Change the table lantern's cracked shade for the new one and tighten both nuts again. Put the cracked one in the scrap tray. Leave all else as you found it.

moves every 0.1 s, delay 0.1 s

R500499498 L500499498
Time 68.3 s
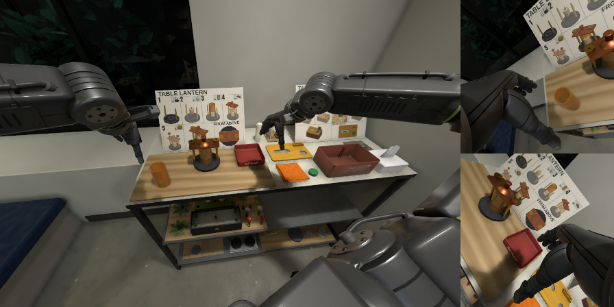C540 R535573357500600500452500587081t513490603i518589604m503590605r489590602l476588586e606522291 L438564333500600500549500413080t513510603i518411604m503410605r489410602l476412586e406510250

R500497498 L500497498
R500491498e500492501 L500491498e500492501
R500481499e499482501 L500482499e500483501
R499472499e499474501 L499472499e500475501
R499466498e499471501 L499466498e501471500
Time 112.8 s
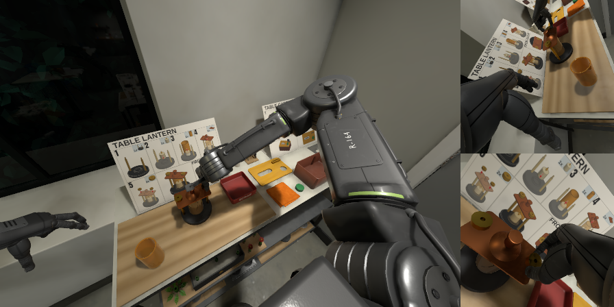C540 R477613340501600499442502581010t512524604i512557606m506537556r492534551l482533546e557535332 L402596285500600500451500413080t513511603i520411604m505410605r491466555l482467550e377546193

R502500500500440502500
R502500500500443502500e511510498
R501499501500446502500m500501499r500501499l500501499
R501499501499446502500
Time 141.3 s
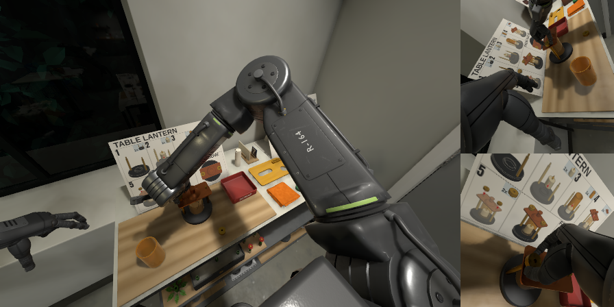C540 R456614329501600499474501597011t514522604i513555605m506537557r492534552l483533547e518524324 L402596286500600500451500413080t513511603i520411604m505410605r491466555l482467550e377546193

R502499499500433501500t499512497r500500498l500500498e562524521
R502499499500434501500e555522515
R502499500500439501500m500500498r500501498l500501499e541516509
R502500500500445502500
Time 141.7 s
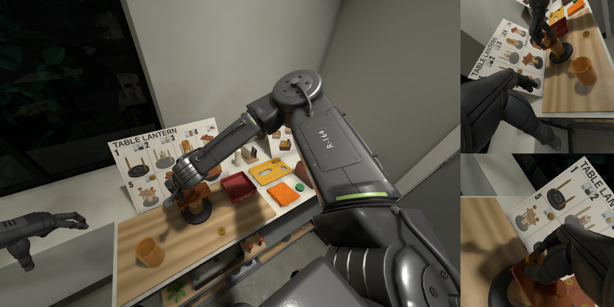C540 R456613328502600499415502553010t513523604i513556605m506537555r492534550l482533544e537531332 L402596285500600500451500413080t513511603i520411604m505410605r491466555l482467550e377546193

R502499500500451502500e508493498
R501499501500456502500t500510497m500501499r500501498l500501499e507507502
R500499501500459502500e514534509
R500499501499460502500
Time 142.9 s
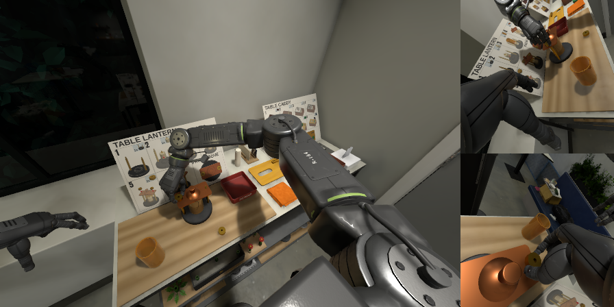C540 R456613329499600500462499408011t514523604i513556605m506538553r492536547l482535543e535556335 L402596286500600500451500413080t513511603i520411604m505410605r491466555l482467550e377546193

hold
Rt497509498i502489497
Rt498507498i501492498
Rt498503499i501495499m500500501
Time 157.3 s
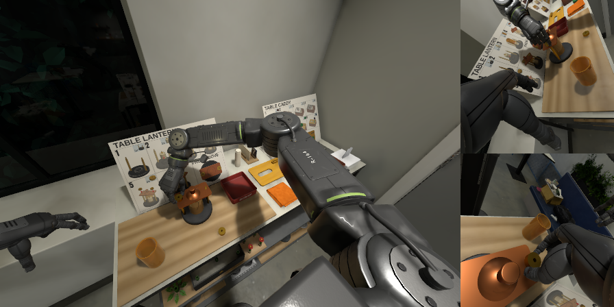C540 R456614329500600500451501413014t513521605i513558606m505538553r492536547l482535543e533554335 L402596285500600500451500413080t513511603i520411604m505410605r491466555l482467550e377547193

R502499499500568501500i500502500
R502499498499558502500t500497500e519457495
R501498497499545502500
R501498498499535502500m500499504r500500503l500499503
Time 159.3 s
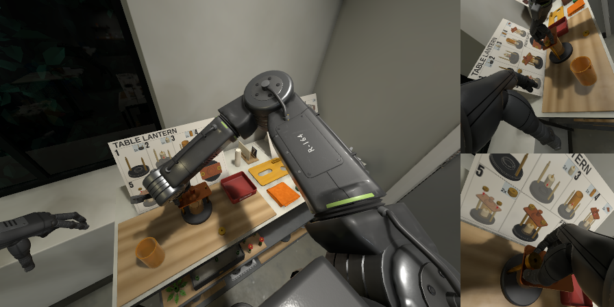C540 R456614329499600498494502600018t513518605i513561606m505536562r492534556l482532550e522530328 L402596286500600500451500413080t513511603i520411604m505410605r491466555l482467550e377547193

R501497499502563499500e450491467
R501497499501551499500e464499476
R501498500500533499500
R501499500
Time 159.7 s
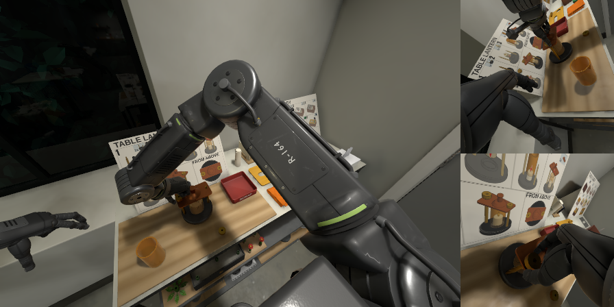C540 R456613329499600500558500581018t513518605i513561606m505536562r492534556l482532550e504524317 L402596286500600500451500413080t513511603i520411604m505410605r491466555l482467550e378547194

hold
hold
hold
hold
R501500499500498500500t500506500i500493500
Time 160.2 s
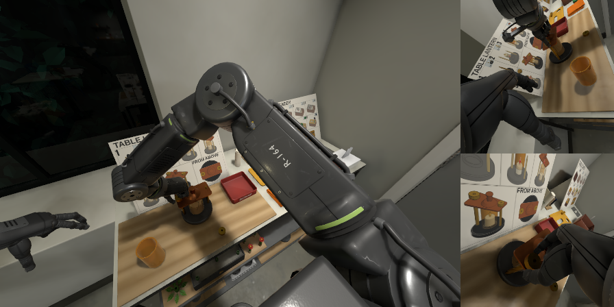C540 R456613329500600500565500576018t513518605i513561606m505536562r492534556l482532550e501525315 L402596286500600500451500413080t513511603i520411604m505410605r491466555l482467550e377547193

R501500499500496500500
R502499499500493500500t500506500i500492500
R502499499500490500500t500502499i500494498e506501505
R502499499500480500500t500507498i501489497m500500499r500500499l500500499
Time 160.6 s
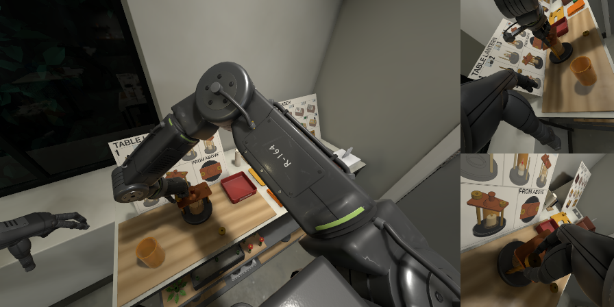C540 R456613329500600500563500578013t513521605i513557607m505536562r492534556l482532550e501524315 L402596286500600500451500413080t513511603i520411604m505410605r491466555l482467550e377547193

R501500500500468501500t500513496i502484495m500500497r500500497l500500498
R501499500500454501500t500514496i503483495l501500498e526493513
R501499499500443501500t500514496m500500497r500500498l501500498e536494518
R501499499500436500500m500500497r500500498l501500498e550508529
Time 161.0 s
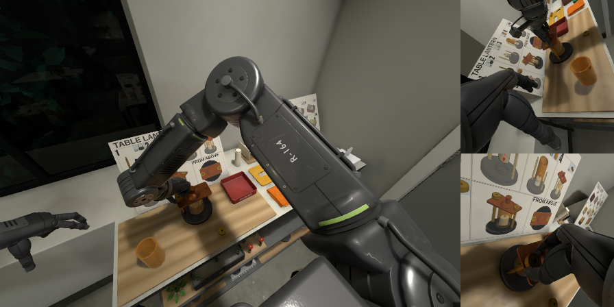C540 R456613329500600500536500593011t513522604i512555606m506537560r492534553l482532548e506523318 L402596286500600500451500413080t513511603i520411604m505410605r491466555l482467550e377547193

R502499499500434500500r500500498l500500498e558514532
R502499499500433501500m500500497r500500498l500500498e564521532
R502499499500433501500e564524527
R502499499500433501500m500500497r500500498l500501498e562524521
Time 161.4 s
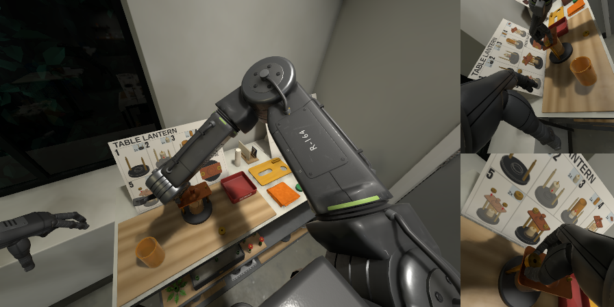C540 R456613329501600499465501594011t513522604i513555606m506537557r492534551l483533546e523525327 L402596286500600500451500413080t513511603i520411604m505410605r491466555l482467550e377547193

R502499499500434501500e555523515
R503499499500440501500e542517509
R503499499500446502500m500501499r499501498l500501499
R502499500499451502500e509495499
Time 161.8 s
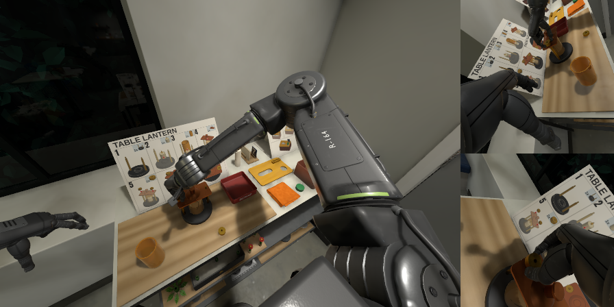C540 R456613328502600500411502546011t512523604i513556606m506537554r492534549l482533544e541532332 L402596285500600500451500413080t513511603i520411604m505410605r491466555l482467550e377547193

R501499501500456502500e508509503
R500499501500459502500e514535509
R501499501500460501500
R502499500499454501500
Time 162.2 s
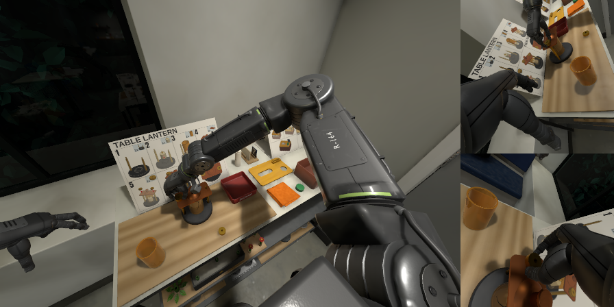C540 R456613329501600501400501495011t513523604i513556606m506538553r491535548l482534543e545535333 L402596285500600500451500413080t513511603i520411604m505410605r491466555l482467550e377547193

R502499500499445500500
R502499500499438501500
R502499500499434501500e461530500 Le500499502
R501499500498439501500
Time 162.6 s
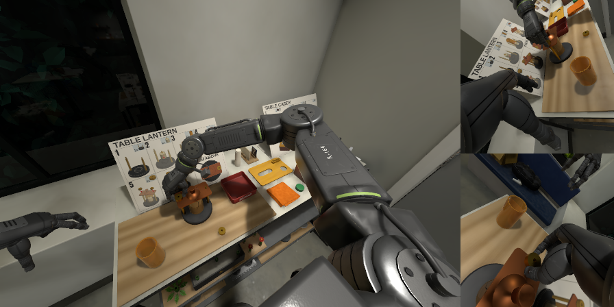C540 R456613329501600501418502442011t513523604i513556606m506538553r491535548l482534543e545551336 L402596286500600500451500413080t513511603i520411604m505410605r491466555l482467550e377547193

R501499500499449501500e456505496
R501499499499465500500
R501499499500480500500
hold
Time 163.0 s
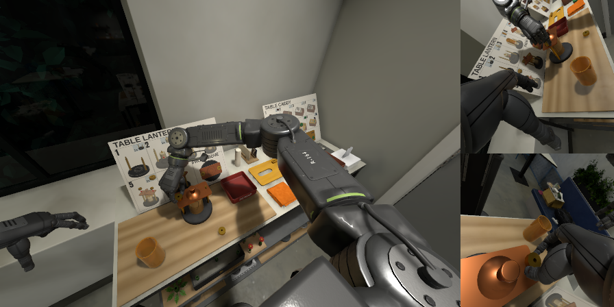C540 R456613329499600499465499406011t513523604i513556606m506538553r491535548l482534543e532555335 L402596286500600500451500413080t513511603i520411604m505410605r491466555l482467550e377546193

R502499500
hold
hold
R501499500500507500500t500508498i501489497r500501500
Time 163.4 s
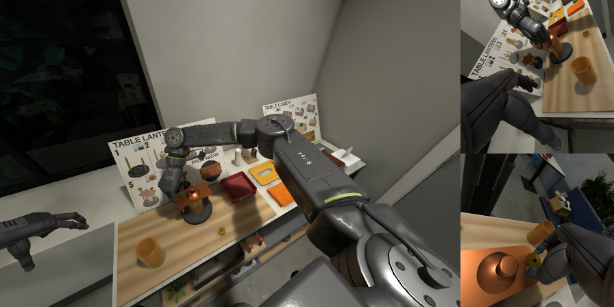C540 R456613329499600499473499404011t513523604i513556606m506538553r491535548l482534543e530555335 L402596285500600500451500413080t513511603i520411604m505410605r491466555l482467550e377546193

R501499500500517500500t500502500i500497500r500501500e512495502 Le500498502
R502499500500535500500t500499500i500501500r500499500
R502499500501552500500t500499500i500502500r500499500e538484504
R502499499500564500500t500498500i500502500
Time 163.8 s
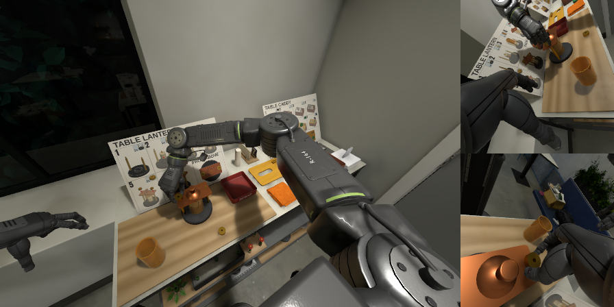C540 R456613329500600500458500409013t513522604i513557606m506538553r491535548l482534543e534554335 L402596285500600500451500413080t513511603i520411604m505410605r491466555l482467550e377546193

R502499499500568501500t500497500i500502500e534462498
R502498498499559502500t500497500i500503500
R501498498499546502500e504453492
R501498497499535502500i500502499m500499504r500500502l500500501
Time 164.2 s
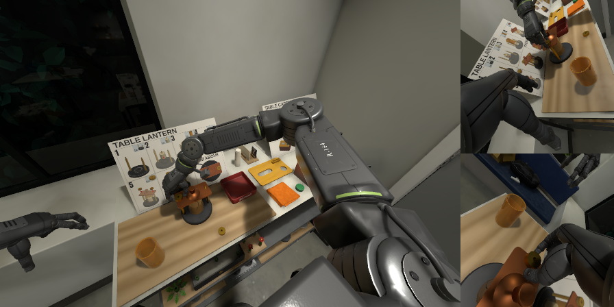C540 R456613329501600501409502459017t513519604i513560606m506538553r492534548l482534543e545544335 L402596285500600500451500413080t513511603i520411604m505410605r491466555l482467550e377546193

R500499498499531501500i500500499m500500505r500501504l500499504
R501499499500529501500m500500505r500500504e465441476
R503499498499527500500m500500505
R503499497499526500500r500500502l500500501
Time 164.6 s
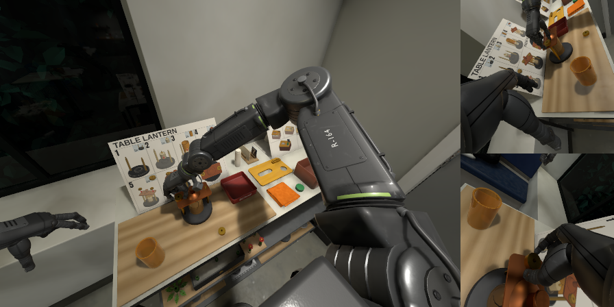C540 R455613329500600501400500497019t513518604i513561605m506537558r492535551l482533546e540527330 L402596286500600500451500413080t513511603i520411604m505410605r491466555l482467550e377546193

R502499498499525500500m500500503r500500502l500500501
R501499501500526501500l500500501e516529513
R501499502500526501500i500499500r500500502l500500501
R501499501501531501500l500500501
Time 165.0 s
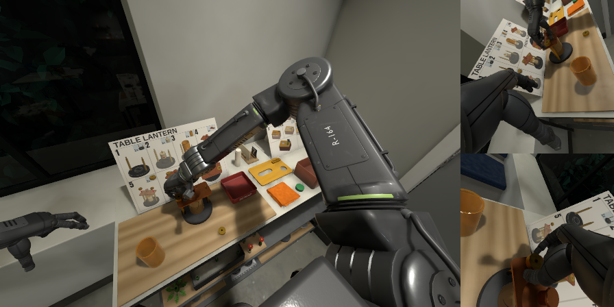C540 R456613328500600499403501525018t513518604i513561605m506537562r492534554l482533548e540526331 L402596286500600500451500413080t513511603i520411604m505410605r491466555l482467550e377546194

R500499499501544500500l501500501e488517505
R500499499500558500500
R500499499500567500500l500500501e456504496
R501499499500571500500l500500501e442493487
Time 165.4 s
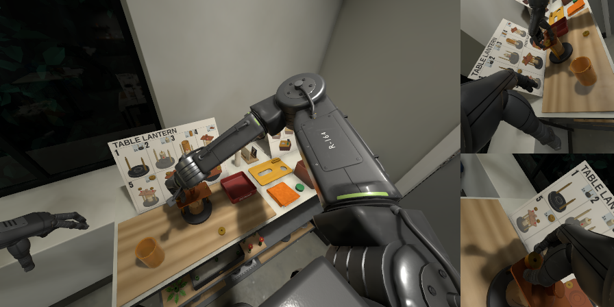C540 R456613329500600499423501564018t513518604i513561605m506537562r492534555l482533549e538533332 L402596286500600500451500413080t513511603i520411604m505410605r491466555l482467550e377546193

R501499499501572500500e432481476
R502499498501572499500e429473466
R502499499501572498500e428470456
R501498499501568499500e440482461
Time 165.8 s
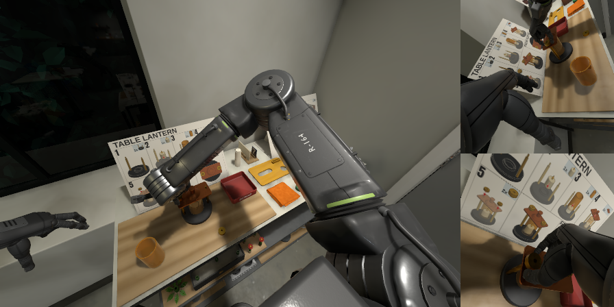C540 R456613329499600498492502600018t513518604i513561605m506537562r492534555l482533550e519529327 L402596286500600500451500413080t513511603i520411604m505410605r491466555l482467550e377546193

R501497499501558499500e455492469
R501497499501544499500e469500479
R501499499500526499500
R501499499500512500500
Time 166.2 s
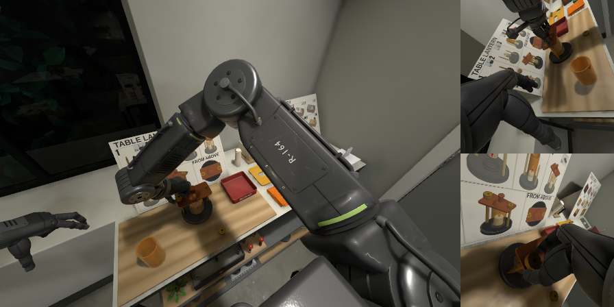C540 R456613329499600500557501582018t513518604i513561605m506537562r492534555l482533550e504524317 L402596286500600500451500413080t513511603i520411604m505410605r491466555l482467550e378546194

hold
hold
hold
R501500500500498500500t500501500i500499500
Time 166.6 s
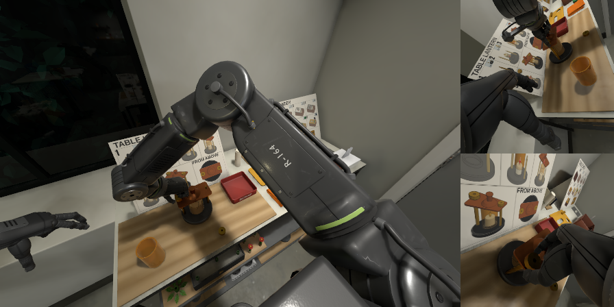C540 R456613329499600500565501576018t513518604i513561605m506537562r492534555l482533550e501524315 L402596286500600500451500413080t513511603i520411604m505410605r491466555l482467550e377546193

R502500500500496500500t500505500i500495500
R502500500500493500500
R502500500500490500500t500504500i500495500e507502506
R502499500500480500500t500501500i500498500
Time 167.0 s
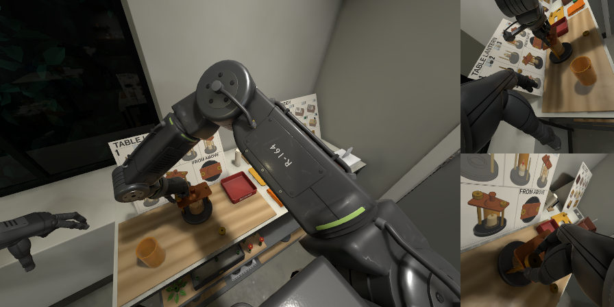C540 R456613329500600500562500579013t513521604i513557606m506537562r492534555l482533550e502524315 L402596286500600500451500413080t513511603i520411604m505410605r491466555l482467550e378546193

R501499500500468500500t500505499i501494499m500500499
R502499500500454500500t501510497i502489497m500500497r500500497l500500498e525493513
R502499499500443500500t500513496i502487496l501500498e535494518
R502500499500436501500m500500497e550508529
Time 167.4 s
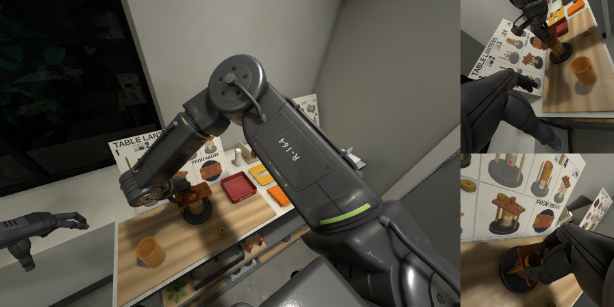C540 R456613329500600500529500596011t514522604i513555605m506537560r492534553l482533549e506523318 L402596286500600500451500413080t513511603i520411604m505410605r491466555l482467550e378546194

R501499499500434501500t500514496i502487496m500500497r500500498l501500498e558514532
R501499499500433501500r500500498e564522532
R502499499500433501500m500500497r500500498l500500498e565524527
R502499499500433501500e562523521
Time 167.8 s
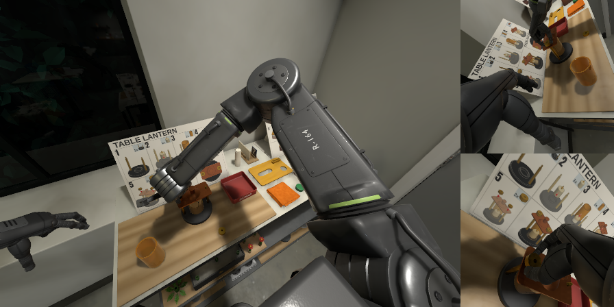C540 R456613329501600499457501590011t514523604i513555605m506537557r492534551l483533546e523525327 L402596286500600500451500413080t513511603i520411604m505410605r491466555l482467550e377546193

R502499499500434502500m500500498r500500498l500500498e556522515
R502499500500439502500t500513497m500500498e542517509
R502499499500445502500
R502499500500451502500m500501498r500501498l500501499e508495499
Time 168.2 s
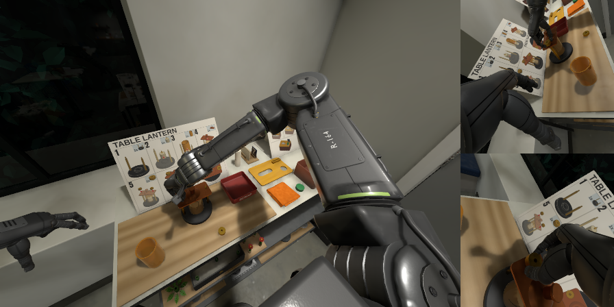C540 R456613328502600500408502539010t513524604i513556605m506537554r492534549l482533544e541532332 L402596285500600500451500413080t513511603i520411604m505410605r491466555l482467550e377546193

R501499501500455502500e508510503
R500499501500458502500e515538510
R500499501500459502500
R501499501499452501500
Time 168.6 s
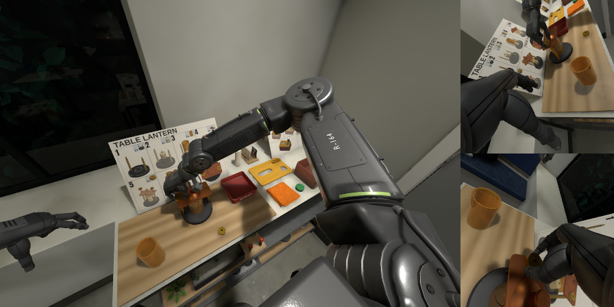C540 R456613329501600501401501489011t513523604i513555605m506538553r492535547l482534544e545535334 L402596286500600500451500413080t513511603i520411604m505410605r491466555l482467550e377546193

R502499500499444501500
R501499500499437501500
R501499499499434501500e460529500
R501499499498440501500e455515497
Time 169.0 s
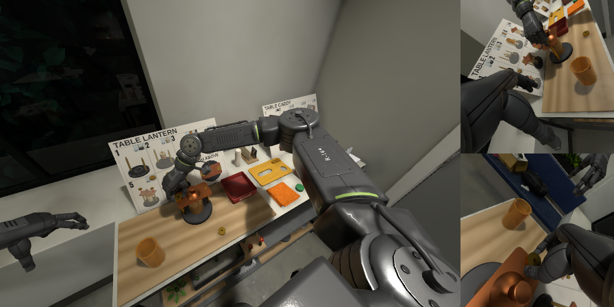C540 R456613329501600501425501434011t514524604i513556605m506538553r492535547l482534544e544552336 L402596286500600500451500413080t513511603i520411604m505410605r491466555l482467550e377546193

R501499499499450501500e456504496
R501499499499466500500
hold
hold
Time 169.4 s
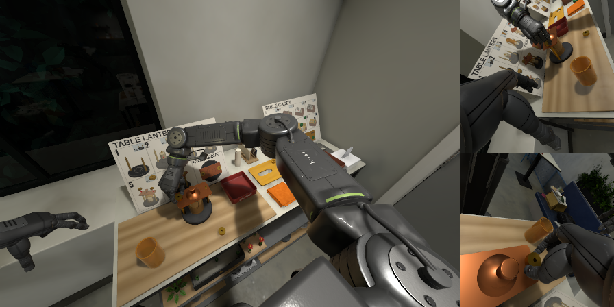C540 R456613329499600499469499405011t514524604i513556605m506538553r492535547l482534544e532555335 L402596285500600500451500413080t513511603i520411604m505410605r491466555l482467550e377546193

hold
hold
R501499499500507500500t498511497i501488497r500501500l500501499
R501499499500516500500t499504499i500495499e512496502 Le500498502
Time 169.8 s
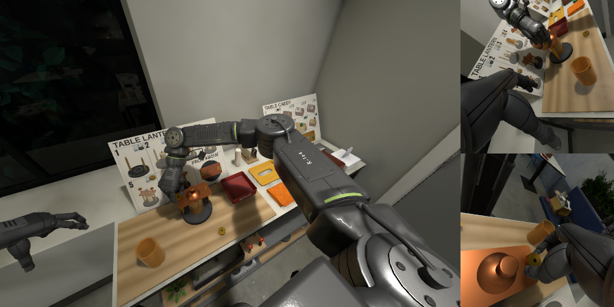C540 R456613329500600500472500404011t514523604i513556605m506538553r492535547l482534544e530555334 L402596285500600500451500413080t513511603i520411604m505410605r491466555l482467550e377546193

R501499500500535500500t501500500i500501500r500499500l500500501
R501500500501552500500t501499500r500499500l500499501e538485504
R502500500500564500500t501499500i500502500e544473502 Le500501502
R502499499500568501500t501498500i501502500
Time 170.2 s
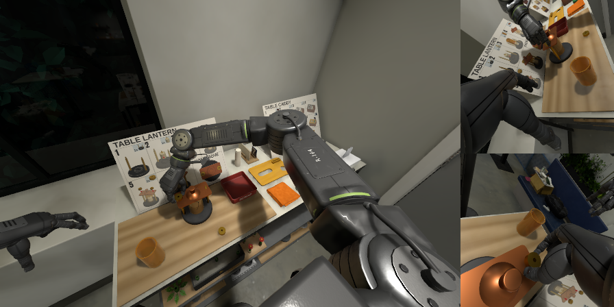C540 R456613329501600501437501423014t514521605i513558606m506538553r492535548l482534544e537553335 L402596285500600500451500413080t513511603i520411604m505410605r491466555l482467550e377545193

R502498498499558502500t501497500i501503500
R501497498499546502500t500498500
R501498498499535502500t499498500i499501500m500499504r500500502l501499502e491453489
R501499499500531501500m500498506r500499503l501498502
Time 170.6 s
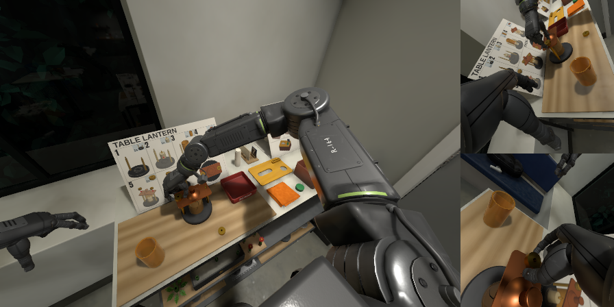C540 R456613329501600500403501475018t514519605i514561606m506538553r492535548l482534544e545540334 L402596286500600500451500413080t513511603i520411604m505410605r491466555l482467550e377546193

R502499499500529501500t499499500m500498506l501499504e466442477
R503499498499528500500m499500505r500500505
R502499497499526500500t499500500m499500504
R502499498499526500500l500500502
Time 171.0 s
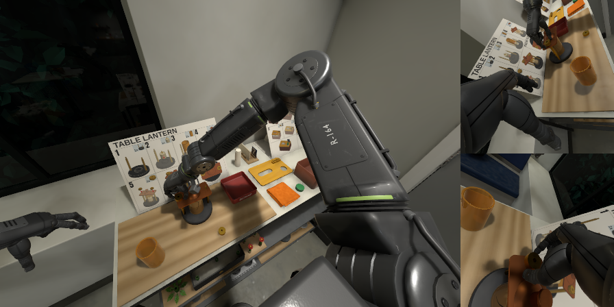C540 R456613329500600500400500507018t513518605i513561606m505536560r492534553l482533548e538523329 L402596286500600500451500413080t513511603i520411604m505410605r491466555l482467550e378546193

R501499501500527501500r499500502e516529513
R501498502501527501500
R501499501501534501500r500500501l500500501
R500499500501547500500e486517505
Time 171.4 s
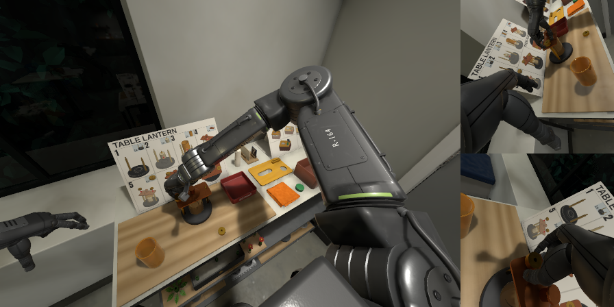C540 R456613328500600499407500537018t513518605i513561606m505536562r491534555l482533550e541529331 L402596285500600500451500413080t513511603i520411604m505410605r491466555l482467550e377546193

R500499499500560500500
R500499499500568501500e452503494
R500499499500571500500e440490485
R501499499501572500500e431479474
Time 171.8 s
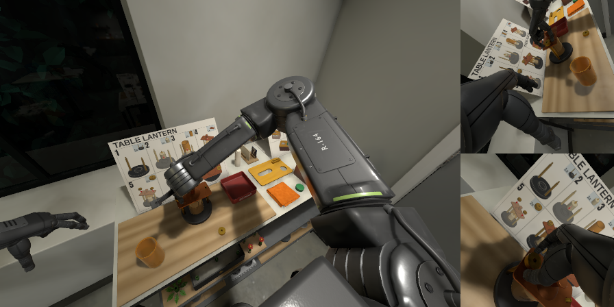C540 R456613329500600498448501586018t513518605i513561606m505536562r492534555l482533550e534534332 L402596286500600500451500413080t513511603i520411604m505410605r491466555l482467550e377546193

R501499499501572499500e427472463
R502499498501573498500e429471455
R501498499501567499500e442484462
R501497499501556499500e457494471
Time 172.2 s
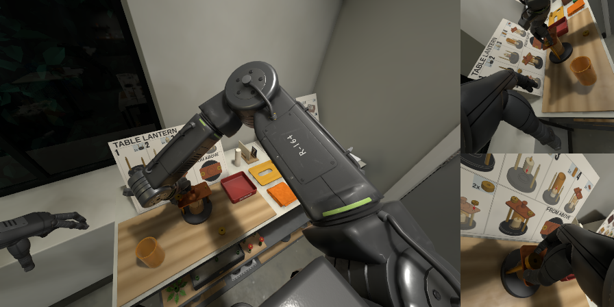C540 R456613329499600499526501597018t513518605i513561606m505536562r492534555l482533550e513526323 L402596286500600500451500413080t513511603i520411604m505410605r491466555l482467550e378546193

R501498499501540500500e472500481
R501499499500523500500
R501499499500510500500
hold
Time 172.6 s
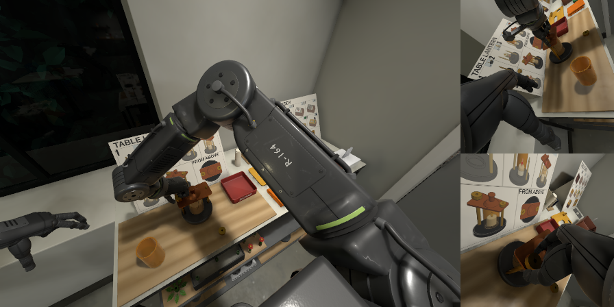C540 R456613329499600500565501576018t513518605i513561606m505536562r492534555l482533550e502524315 L402596286500600500451500413080t513511603i520411604m505410605r491466555l482467550e378546194

hold
hold
R502500500500498500500t500506500i500494500
R502500500500496500500
R502500500500493500500t500506500i500494500e504502504
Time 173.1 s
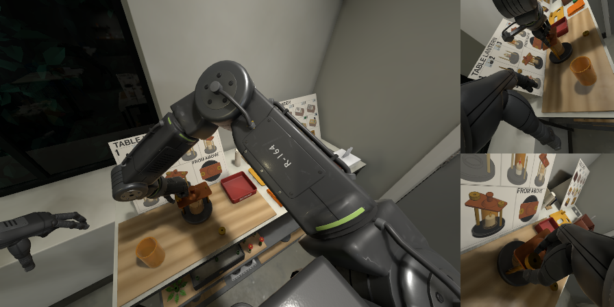C540 R456613329499600500565500576016t513519605i513560606m505536562r492534555l482533550e501524315 L402596286500600500451500413080t513511603i520411604m505410605r491466555l482467550e378546193

R502499499500489500500t500503499i500496499
R502499499500479500500t501508498i501491498m500501499r500500499l500500499
R502499500500468500500t501513496i502487496m500500497r500500497l501500498
R502499500500454500500t501514496i502486496
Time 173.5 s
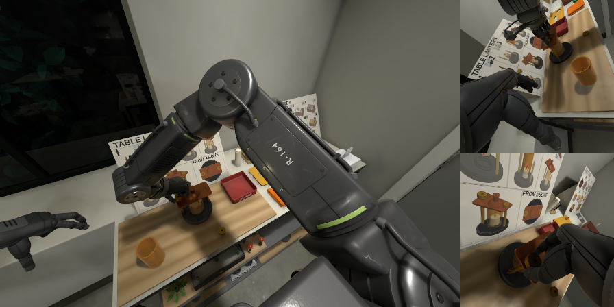C540 R456613329500600500556500583012t513522605i513557606m505536562r492534555l482533550e503524316 L402596286500600500451500413080t513511603i520411604m505410605r491466555l482467550e378546193

R502499499500443500500t500514496i502486496m500500497r500500498l501500498e535494518
R502499499500437500500m500500497r500500498l500500498e551510532
R501499499500434501500t499514496r500500498l500500498e560518536
R502499500500433501500m500500497r500500498l500500498e567524535
